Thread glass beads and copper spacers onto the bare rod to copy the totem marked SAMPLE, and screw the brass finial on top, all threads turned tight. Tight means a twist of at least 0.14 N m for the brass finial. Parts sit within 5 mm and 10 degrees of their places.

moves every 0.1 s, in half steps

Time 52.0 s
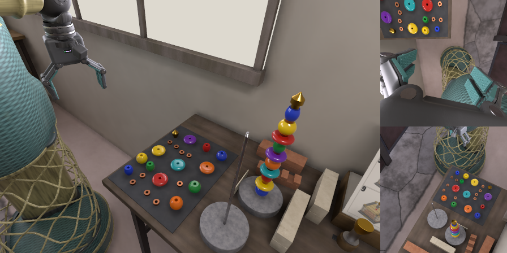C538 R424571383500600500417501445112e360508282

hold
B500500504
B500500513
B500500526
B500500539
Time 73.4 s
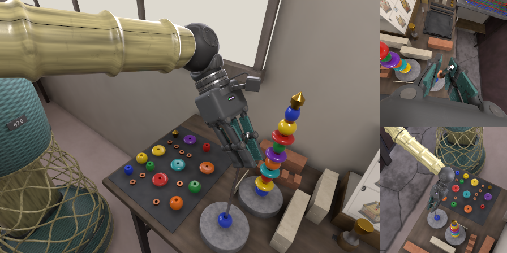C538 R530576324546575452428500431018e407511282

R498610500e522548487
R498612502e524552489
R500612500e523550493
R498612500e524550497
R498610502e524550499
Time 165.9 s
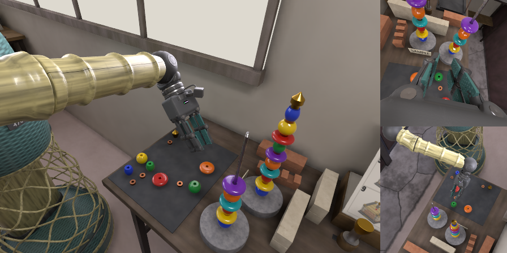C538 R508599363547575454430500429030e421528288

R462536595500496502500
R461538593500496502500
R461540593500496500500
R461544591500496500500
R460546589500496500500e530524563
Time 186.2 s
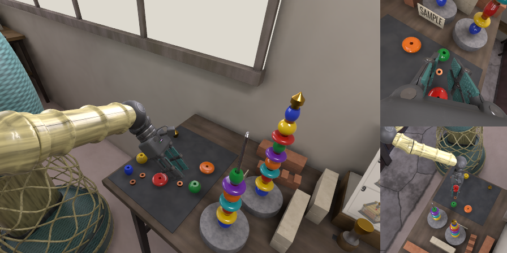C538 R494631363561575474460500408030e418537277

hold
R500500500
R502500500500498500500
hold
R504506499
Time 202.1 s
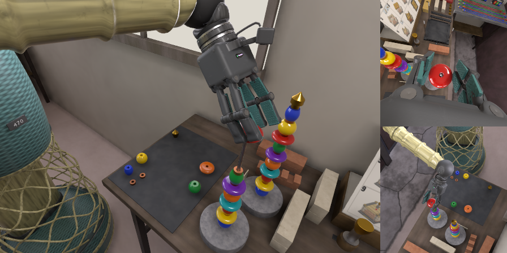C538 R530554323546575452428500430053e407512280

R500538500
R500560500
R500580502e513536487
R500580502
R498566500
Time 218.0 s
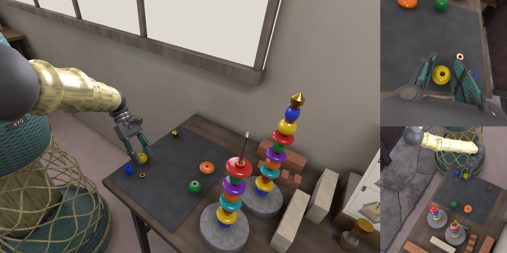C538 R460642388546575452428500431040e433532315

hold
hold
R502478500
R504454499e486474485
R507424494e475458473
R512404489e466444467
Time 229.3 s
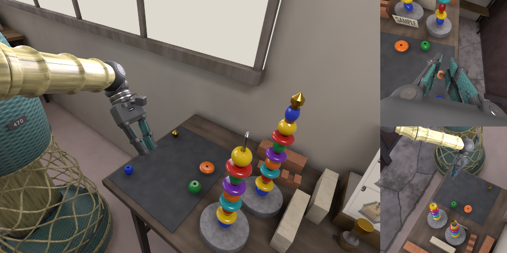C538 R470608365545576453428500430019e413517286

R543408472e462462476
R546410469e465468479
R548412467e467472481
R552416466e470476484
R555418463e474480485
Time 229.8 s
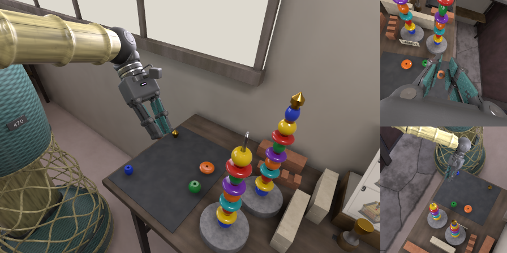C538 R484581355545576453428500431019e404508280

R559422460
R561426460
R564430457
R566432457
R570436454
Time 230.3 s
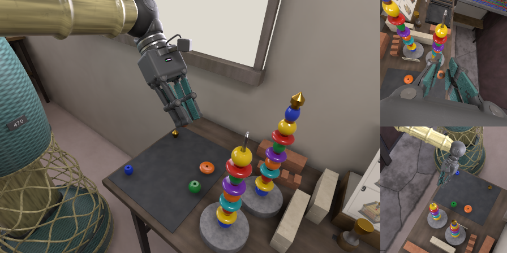C538 R501562343545576453428500431019e400505279

R571440451e502502500
R575448451e509508502
R579456448e512508508
R579466448e514510509
R575476451e519514510
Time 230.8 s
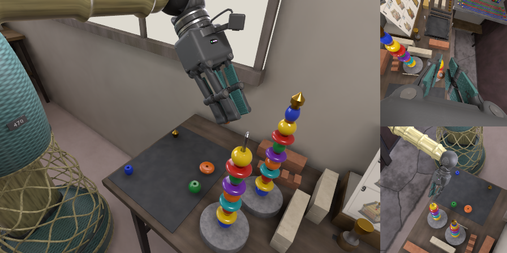C538 R522550329545576453428500431019e402506280

R561490460e518516508
R545500472
R524502487
hold
hold
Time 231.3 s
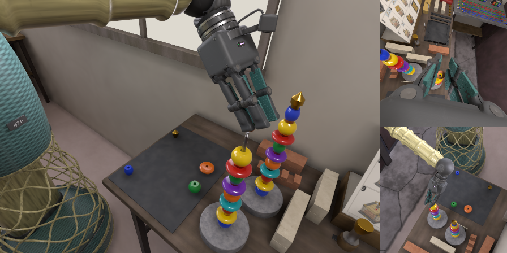C538 R530549324546575453428500431019e405509282

R498500500
hold
R500502500
R500506500
R500512500
R500514500
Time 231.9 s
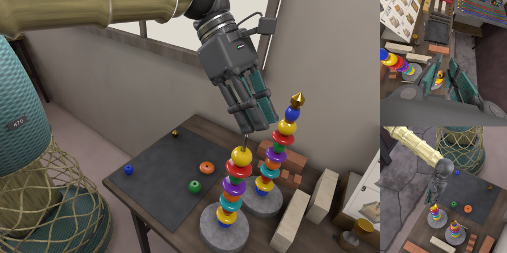C538 R530551324546575453428500430019e405509281

R498516502
R498516502
R500518500
R500520500
R500526500
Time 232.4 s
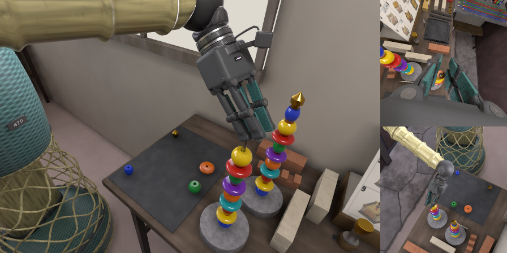C538 R529556324546575453428500431019e406511280

R500534502
R500536502
R500528500
R498516500500500500511
hold
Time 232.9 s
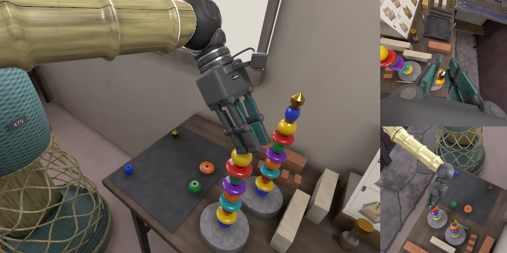C538 R530563323546575452428500431019e407513279

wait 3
R500500500
hold
hold
R482494518
R461490537500500500512
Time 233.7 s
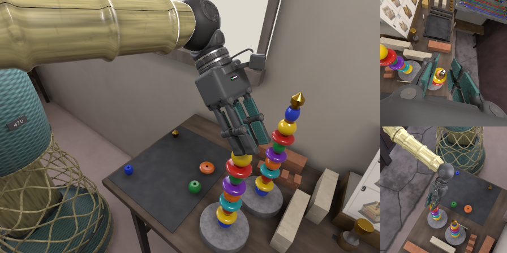C538 R528563325546575453428500431030e407513279

R438504551e487486495
R422526554e487492489
R417548551e489498486
R416556547
R416560545
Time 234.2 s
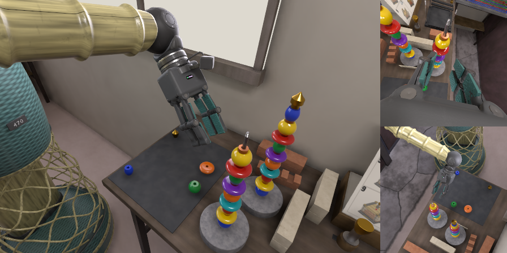C538 R509571338546575452428500430042e403510277

R416562545
R418566545
R420568544e511512502
R420568544e515516505
R420570544e519516510
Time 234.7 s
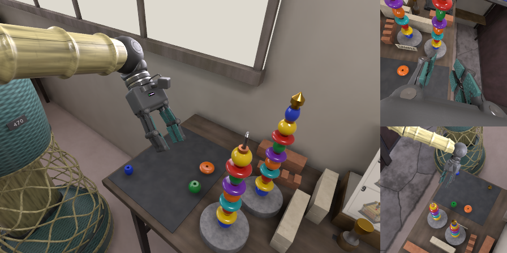C538 R487588351546575453428500430042e404512277

R422572544e522516518
R424572546e528518523
R426574545e533520528
R426576545e536524533
R428576545e539528538
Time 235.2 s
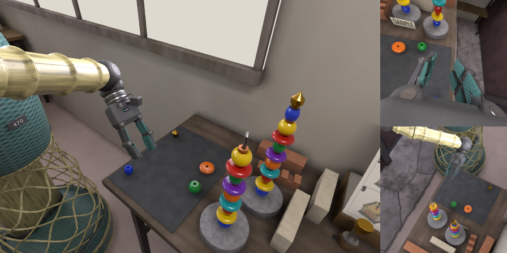C538 R466608363546575452428500430042e412517284

R432576546e544534543
R437578547e548538551
R440578544e549542553
R453566537e541540546
R469548527
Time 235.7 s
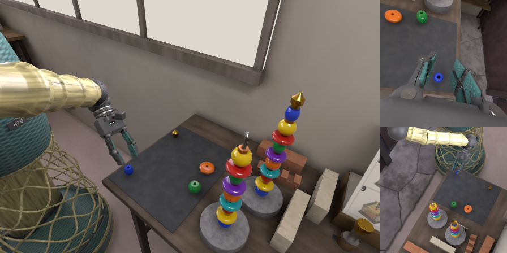C538 R450628374546575452428500431042e424527297

R485526514
hold
hold
hold
hold
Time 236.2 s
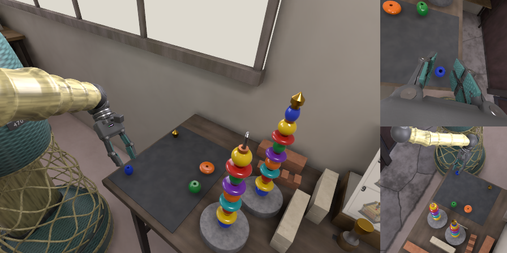C538 R448631376546575452428500431042e426529299

hold
R503514497
R508530492
R510540490
R508540492
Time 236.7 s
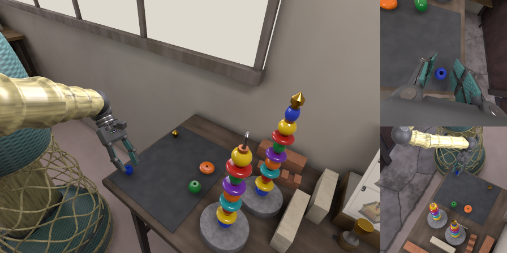C538 R450638374546575452428500431042e427532299

R505534495
R503524497
R502512498
hold
hold
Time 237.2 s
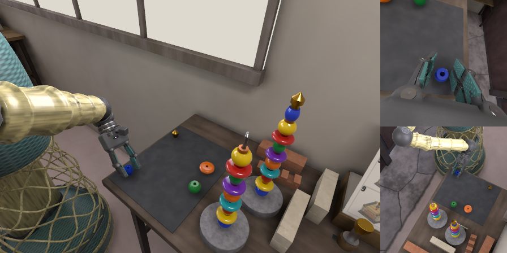C538 R451642373546575452428500431042e429535299

R498500500500500500484
hold
hold
hold
hold
R500498502500500500494
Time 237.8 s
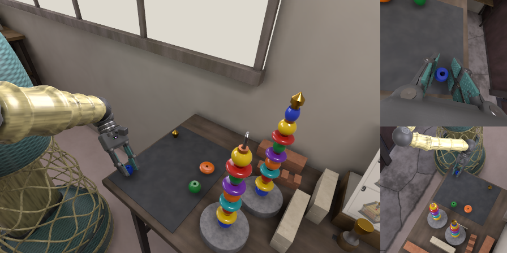C538 R451642373546575452428500431030e429535299

hold
hold
R500500500
R500488500e496498493
R502468500e489484488
R505440497e478460484
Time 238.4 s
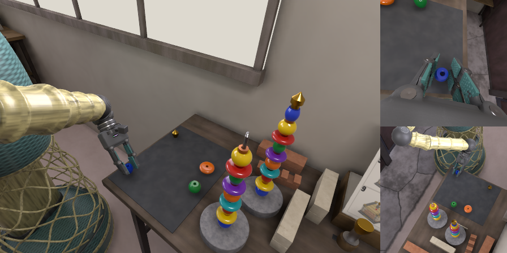C538 R451639374546575453428500431030e428534298

R510414492e466444475
R518398488e458438466
R527394484e453438463
R534396480e453444465
R540398477
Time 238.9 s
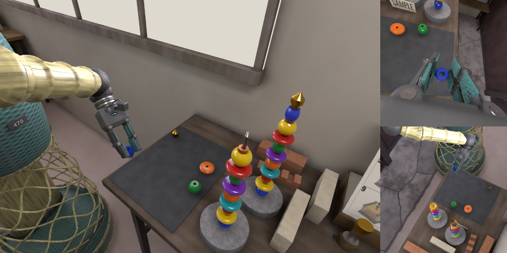C538 R456613370545576453428500431030e416518290

R547400471
R550404468
R554408467e460470468
R560412464e465478471
R563418461e468480476
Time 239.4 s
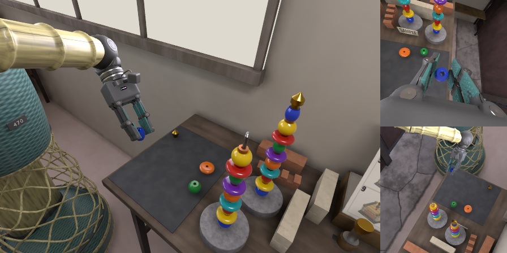C538 R470588361545576453428500431030e405508281

R565420459e471482480
R569422458e476486483
R572426457e481488488
R576430454e486492491
R576432454e490494494
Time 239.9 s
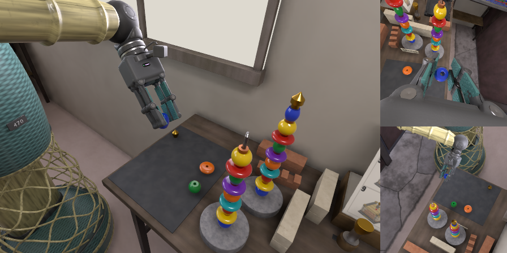C538 R489567349545576453428500431030e399505277

R578438454e497498497
R581442451e502500502
R585450448e507504505
R589456447e512508510
R589464447e517510513
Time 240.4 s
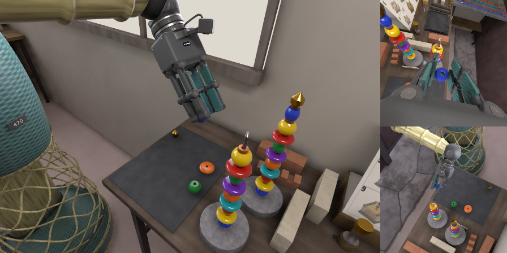C538 R511553335545576453428500431030e400506278

R589472447e521516514
R579484452
R562498464
R538502479
hold
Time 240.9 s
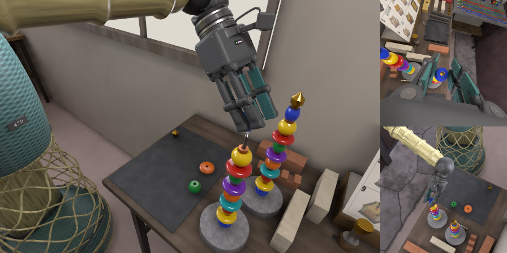C538 R529549324545576453428500431030e405509281

R502500502
hold
hold
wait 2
R498502502
hold
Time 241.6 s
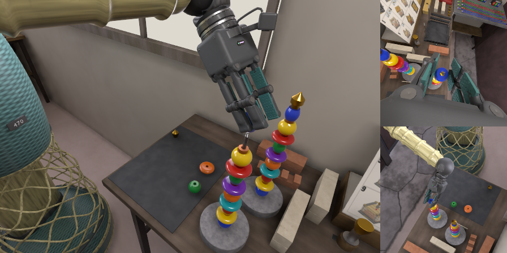C538 R529549324546575452428500431030e406509281

hold
R500498500
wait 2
R500502500
R500506500
R500510500
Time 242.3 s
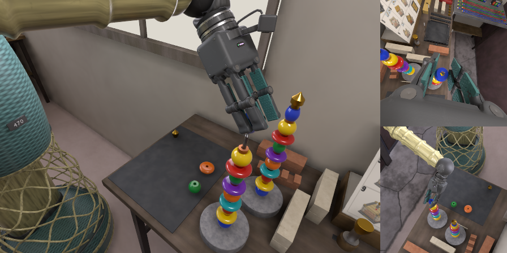C538 R530550324546575452428500431030e406510281

R500514502
R500514502
R500514500
R500514500
R500518500
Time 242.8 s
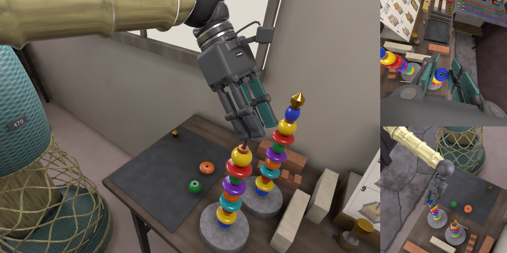C538 R530554324546575452428500431030e406511281

R500524500
R498530500
R498526500
R500520502500500500512
R500510502
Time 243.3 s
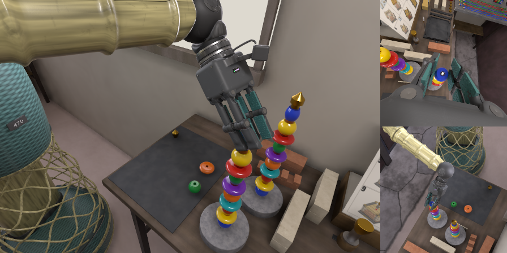C538 R530560324546575452428500431032e407513280

hold
hold
hold
hold
R483494516
R467490536500500500496
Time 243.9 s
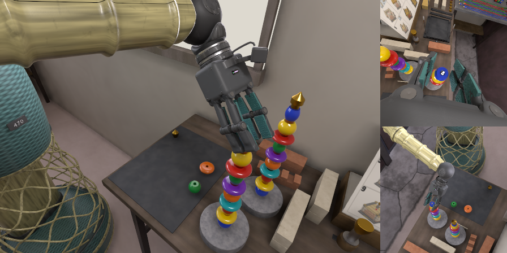C538 R529561325546575452428500431042e407513280

R458496559e500488508
R458510577
R466532585503500503500
R471544589506500507500
R473552590508500510500
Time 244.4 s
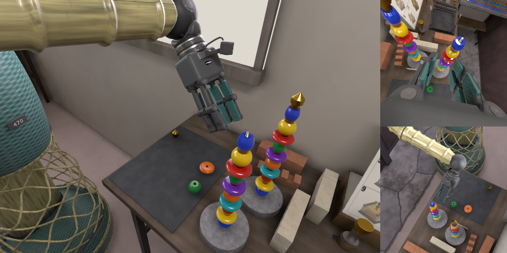C538 R519564342545576454428500430038e410511285

R475554590513500511500
R477556589515500513500
R476556587516500515500e538536533
R476558587516500517500
R476560585518500516500
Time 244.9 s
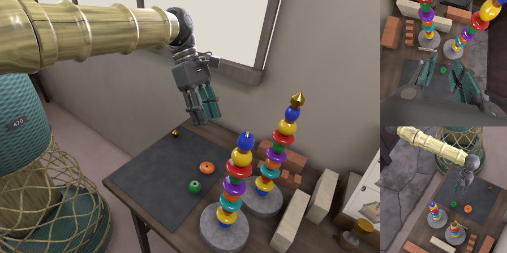C538 R512580368534587464428500430038e419519295

R475560583518500516500
R474560584518500518500
R474562584518500518500
R474562584518500518500
R473564580518500516500
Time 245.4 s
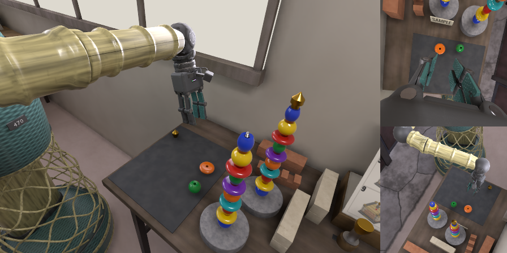C538 R506597391519596479428499431038e428530303

R470564578518500516500
R470564578518500516500
R470566576518500515500
R469570572515500513500
R467572571513498513500
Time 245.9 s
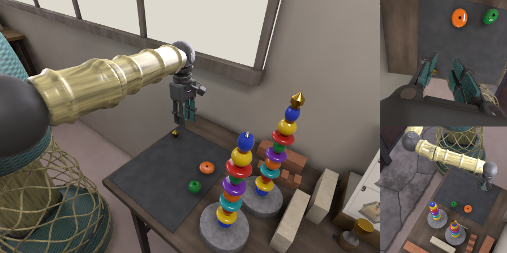C538 R498615412505600494428500431038e435544311

R466570567510500510500e521560528
R466568559508500507500
R469558544
R476542530
R487522515
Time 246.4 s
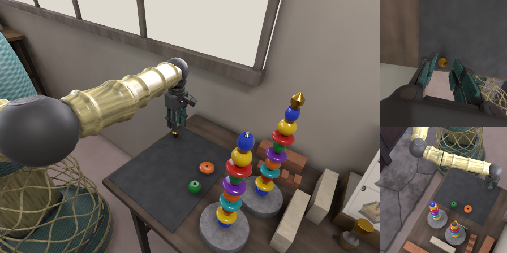C538 R490631426500600499428499430038e440556318

hold
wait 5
R500500498
hold
hold
hold
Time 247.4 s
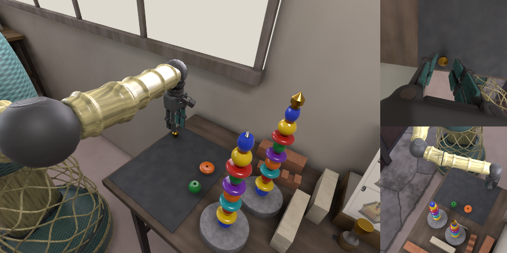C538 R489632426500600500428500430038e440556318

R498516500
R498532502
R498544502
R498546502
R498538500
